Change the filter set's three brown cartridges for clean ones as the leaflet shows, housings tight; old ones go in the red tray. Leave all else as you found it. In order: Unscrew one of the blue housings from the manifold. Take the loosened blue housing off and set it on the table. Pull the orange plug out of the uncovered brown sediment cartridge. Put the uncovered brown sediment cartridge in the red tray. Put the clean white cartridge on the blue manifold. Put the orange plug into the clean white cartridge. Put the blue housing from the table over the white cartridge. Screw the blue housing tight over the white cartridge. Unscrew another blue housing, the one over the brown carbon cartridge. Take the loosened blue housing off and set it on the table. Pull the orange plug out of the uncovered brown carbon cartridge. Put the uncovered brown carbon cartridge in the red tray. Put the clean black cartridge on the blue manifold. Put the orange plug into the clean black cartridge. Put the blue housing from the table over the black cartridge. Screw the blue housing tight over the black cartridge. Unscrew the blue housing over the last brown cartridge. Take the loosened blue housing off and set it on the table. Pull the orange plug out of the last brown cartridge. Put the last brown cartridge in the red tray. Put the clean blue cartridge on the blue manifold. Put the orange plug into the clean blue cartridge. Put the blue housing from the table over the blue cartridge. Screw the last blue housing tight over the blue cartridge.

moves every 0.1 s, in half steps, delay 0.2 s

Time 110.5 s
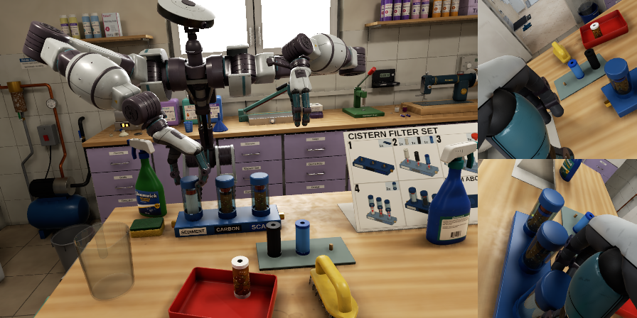C518 R458589484500600500595500469054t520520653i531595655m505593654e345484540 L547557526500600500498500600046t521475653i530409655m506409654e627519635

R500500498500432500500t501498500i499503499e506586478
R502500498502420500500e533572469
R502500500502408500500t501501500i500499500
R504498500502402500500e575548459
R504502500502402502500
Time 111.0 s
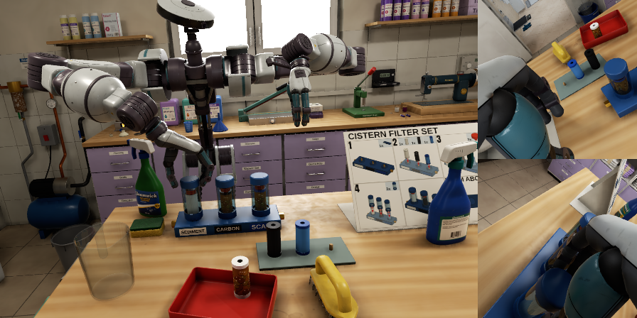C518 R457589484500600499596501529063t520516653i530600654m505599654e343506536 L547557526500600500498500600046t521475653i530409655m506409654e627519635

R504500498502402502500e603516458
R502500498502402504500
R502498500500402504500e604492470
R504502502500400504500e604478476
R504498500500400504500
